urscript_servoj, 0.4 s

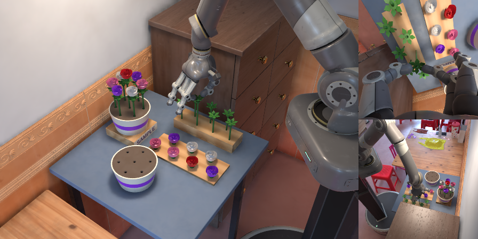R joints 41 40 -19 114 21 37 -114, 340 -405 955, 5 2 -100, 92 39 5, 20, tips 0 -25 158, 30 95 177, 0 18 160, -30 95 176. Torso joints 891. Base. Camera 574 713 1827, -11 -75 -65, -99 15 0
servoj([0.7120, 0.6907, -0.3362, 1.9847, 0.3604, 0.6380, -1.9956])
rq_move(221)
set_thumb([0.000, -0.025, 0.158])
set_index([0.030, 0.095, 0.177])
set_middle([0.000, 0.018, 0.160])
set_ring([-0.030, 0.095, 0.176])
set_torso([0.891])
set_base([0.000, 0.000, 0.0000])

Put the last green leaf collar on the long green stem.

servoj([0.7181, 0.6994, -0.3288, 1.9834, 0.3677, 0.6265, -1.9977])
rq_move(207)
set_thumb([0.000, -0.029, 0.158])
set_index([0.030, 0.116, 0.164])
set_middle([0.000, 0.026, 0.160])
set_ring([-0.030, 0.115, 0.166])
set_base([0.000, 0.000, 0.0001])
